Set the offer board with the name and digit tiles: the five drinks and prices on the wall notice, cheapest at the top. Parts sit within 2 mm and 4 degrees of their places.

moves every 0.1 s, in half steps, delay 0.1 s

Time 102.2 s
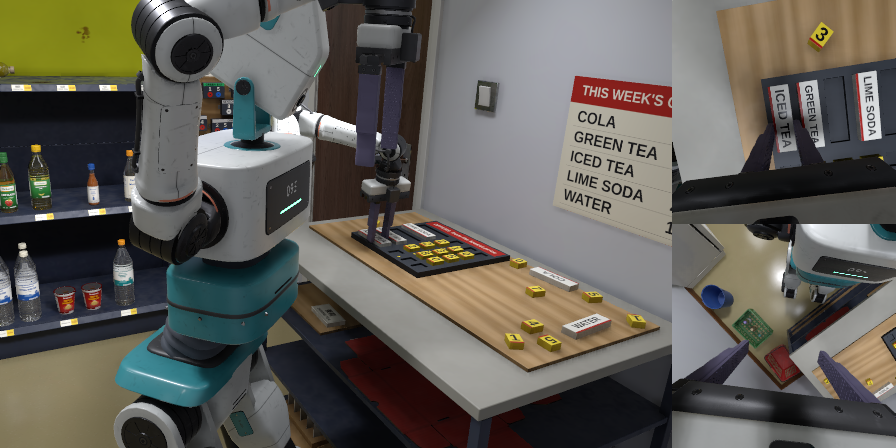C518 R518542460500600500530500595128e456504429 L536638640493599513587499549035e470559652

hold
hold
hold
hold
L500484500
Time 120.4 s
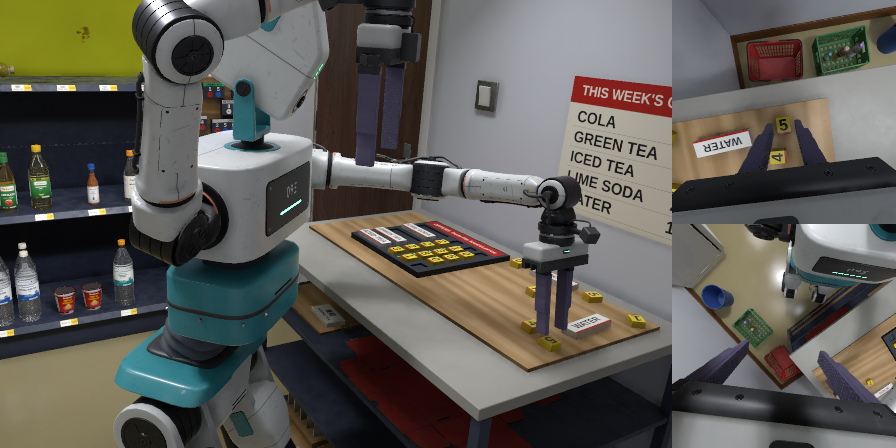C518 R518542460500600500530500595128e456504430 L613635510507599487412500452040e557577573

hold
L502514501
L502524501
L500528500
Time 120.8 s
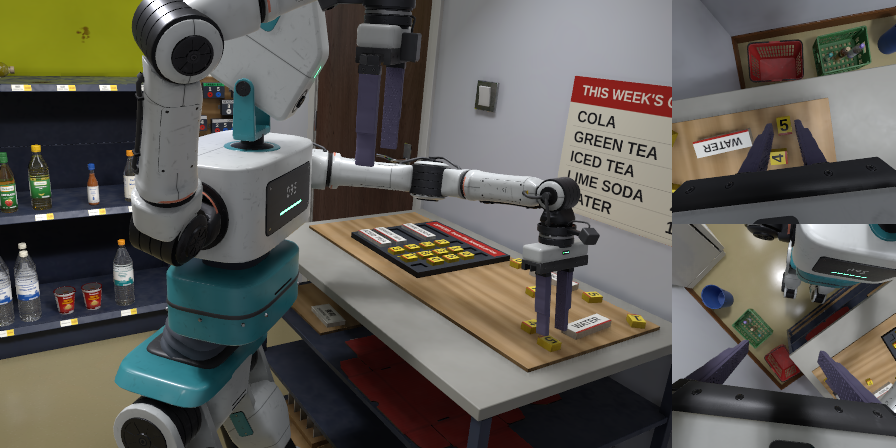C518 R518542460500600500530500595128e456504430 L613636510507599487412500452040e557578573

L500522500499500497460
L500516500
L500506500500500500500
hold
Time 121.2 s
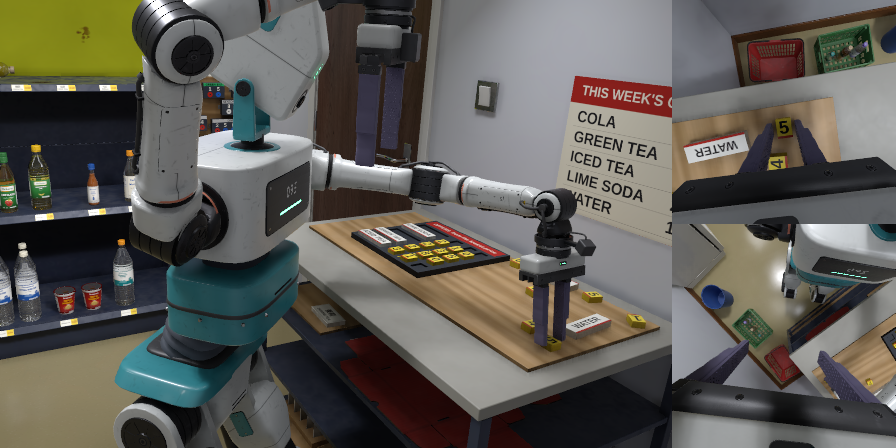C518 R518542460500600500530500595128e456505430 L613641510508599487412501452040e557581574

hold
hold
hold
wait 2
L500480500
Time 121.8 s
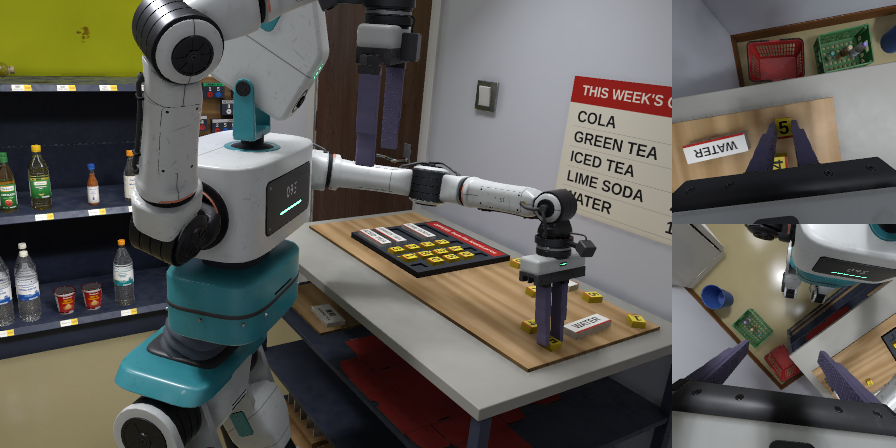C518 R518542460500600500530500595128e456505430 L613641510508599487412500452027e557581574

L499462502500498500500
L493454514500492500500
L481460533501484503500
L467466555501472503500
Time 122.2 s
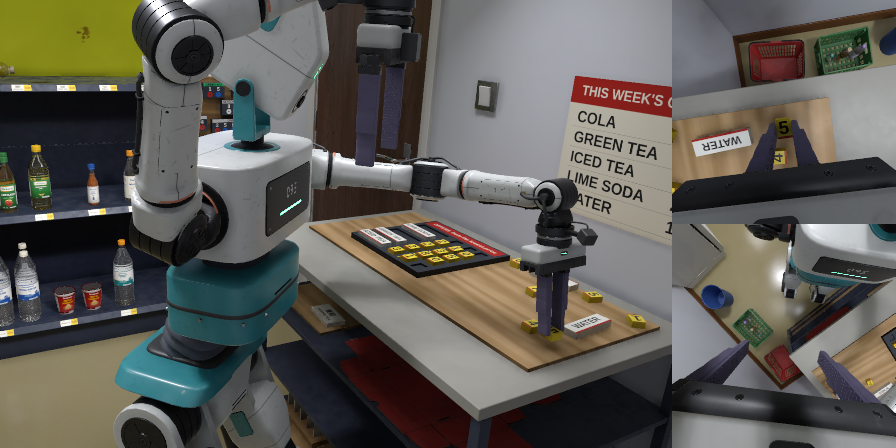C518 R518542460500600500530500595128e456505430 L612633512508599487414501448027e557577578

L456476574503462504500
L447488592502454505500
L440498600502450505500
L438502603502448505500
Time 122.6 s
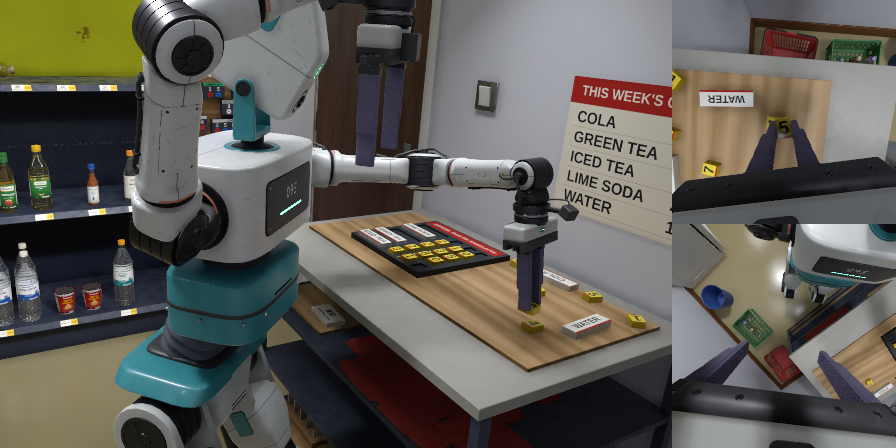C518 R518542460500600500530500595128e456505430 L602629529510599491434500425027e554578599

L438500603503448504500
L438500603503448504500
L437502602503448504500
L438502603501446503500
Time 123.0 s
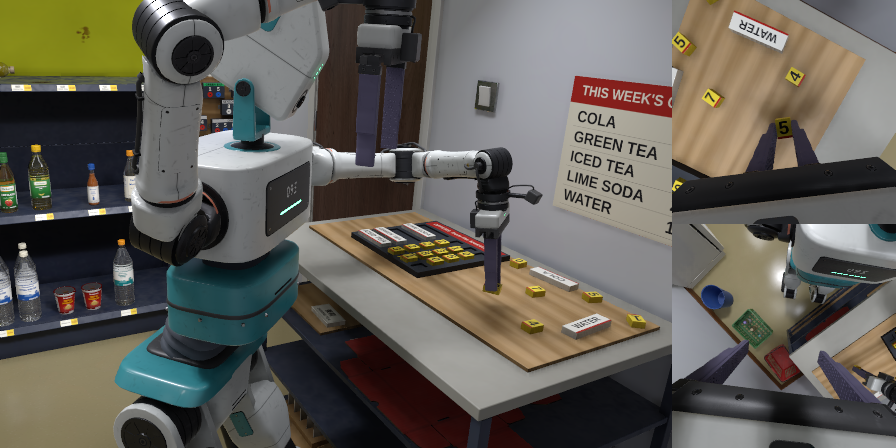C518 R518542460500600500530500595128e456505430 L589628551512599496467500406027e543578620

L438502603502446501500
L438502603502448501500
L438502603502448501500
L438502603500448500500
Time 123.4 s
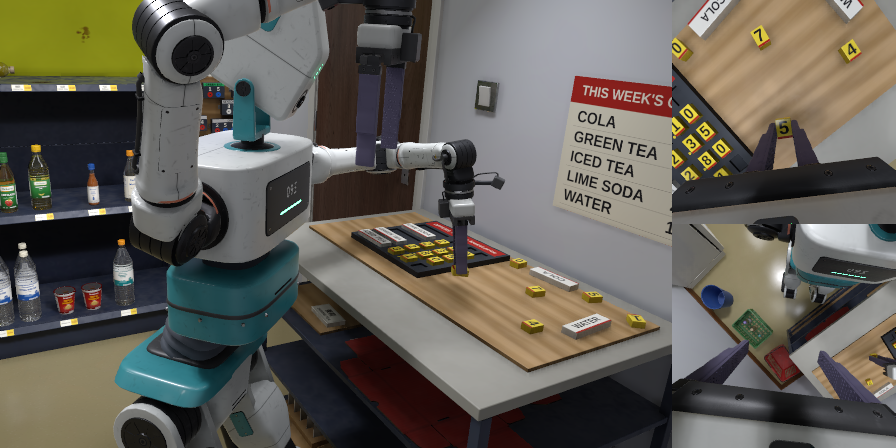C518 R518542460500600500530500595128e456505430 L576629573513599501506500400027e527577638

L440500600501448498500
L447506587501454498500
L457512570501464498500
L474518547501476498500
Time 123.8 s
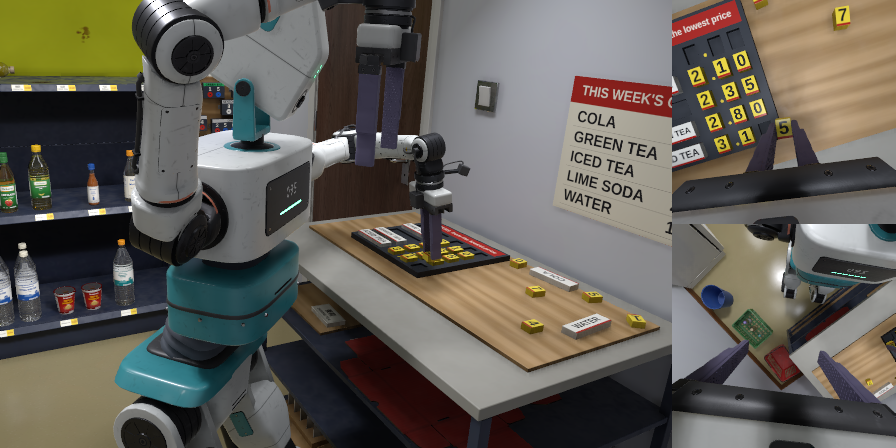C518 R518542460500600500530500595128e456505430 L564630593513599506541500409027e506573649

L485522529502486501500
L494516512502494501500
hold
hold
